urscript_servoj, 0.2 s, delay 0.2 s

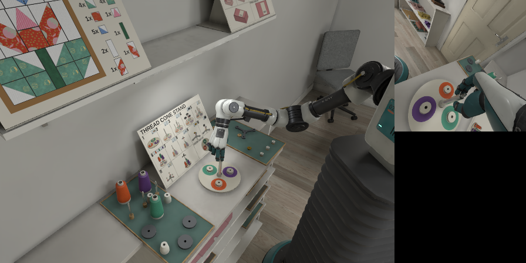R joints 24 28 84 60 -92 -62, 489 -325 134, 0 -1 -100, 42 91 -1, 14, tips 15 33 124, 24 61 126, 6 62 125, -10 41 66, -22 39 60. Torso joints 458. Base. Camera 750 516 941, -14 -78 -61, -99 17 1
servoj([0.4146, 0.4922, 1.4617, 1.0500, -1.6064, -1.0859])
rq_move(218)
set_thumb([0.015, 0.033, 0.124])
set_index([0.024, 0.061, 0.126])
set_middle([0.006, 0.062, 0.125])
set_ring([-0.010, 0.041, 0.066])
set_little([-0.022, 0.039, 0.060])
set_torso([0.458])
set_base([0.000, 0.000, 0.0000])

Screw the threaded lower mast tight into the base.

servoj([0.6003, 0.4302, 1.2046, 1.0343, -1.8692, -1.5398])
rq_move(240)
set_thumb([0.015, 0.039, 0.124])
set_index([0.024, 0.062, 0.126])
set_middle([0.006, 0.055, 0.125])
set_ring([-0.010, 0.041, 0.065])
set_little([-0.021, 0.039, 0.060])
set_base([0.000, 0.000, -0.0004])
